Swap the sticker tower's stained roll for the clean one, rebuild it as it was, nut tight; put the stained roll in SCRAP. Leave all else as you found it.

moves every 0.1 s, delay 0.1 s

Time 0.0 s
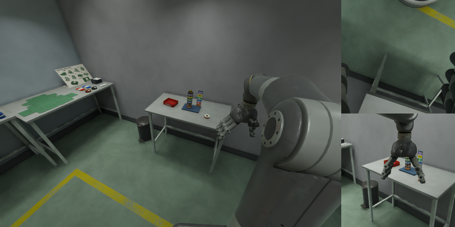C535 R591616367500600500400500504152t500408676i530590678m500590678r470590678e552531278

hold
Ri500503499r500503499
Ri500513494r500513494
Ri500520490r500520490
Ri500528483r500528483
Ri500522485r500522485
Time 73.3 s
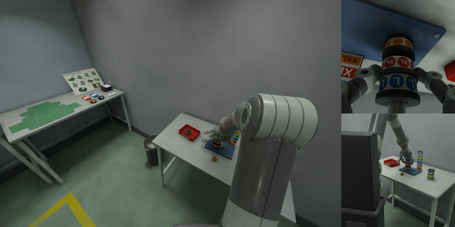C535 R589665401516587546405500531047t500463675i530600674m500533677r470595677e555539298

R500504500
hold
hold
Rt500510498i500499500m500484496
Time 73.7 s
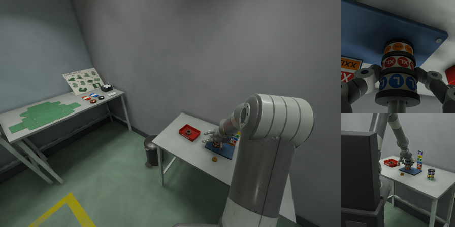C535 R589667401515587547405500531047t500463675i530600674m500533677r470595677e555540300

R500500500499499500500t500504499m500494499
Rt500499500i500501500m500501500
R500500499500500500500t500498500i500501500m500502500
R497499491t500497500m500503500
R494497481t500496500m500504500
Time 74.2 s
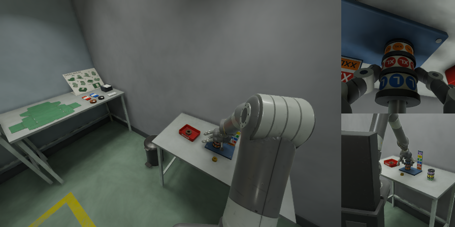C535 R589667400515587546405501530051t500461676i530601674m500535678r470595677e556540299

R491492471t500490500i500512493m500511500r500515492
R490489464500501500500t500492500i500514491m500509500r500522487
R498484466498502502500i500512492r500522486
R511478472495504503500t500497500i500509493r500514490
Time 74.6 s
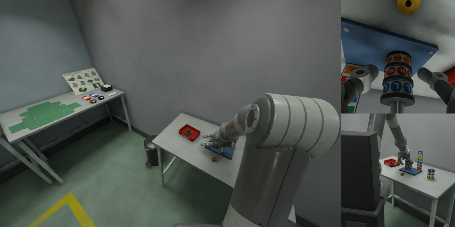C535 R585664388516587546405501531066t500454676i530609670m500544678r470607670e552535289

R527474480492506504500i500510492r500510492
R537472485490507505500i500510492
R542477486490507506500i500507494
R544485485490508507500r500502498
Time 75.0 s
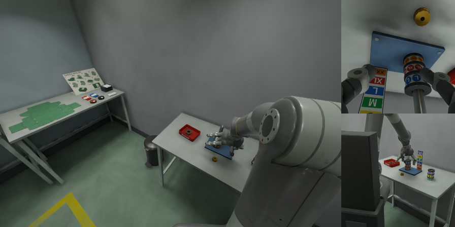C535 R598652377513593535408498540071t500452676i530623659m500546678r470623658e554532280

R547494484489509506500i500501499
R550499484489509506500i500503497
R551503483490508506500
R551504482490508506500e524516525
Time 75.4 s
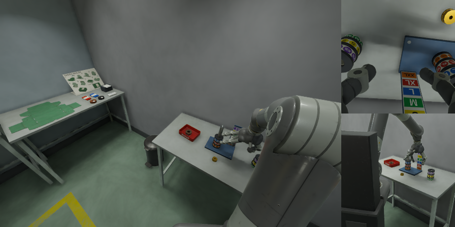C535 R616650370508598520413497550071t500452676i530622659m500546678r470624657e560535286

R548505483490508505500
R543504485491507504500
R534503487494505503500
R522502492496503502500
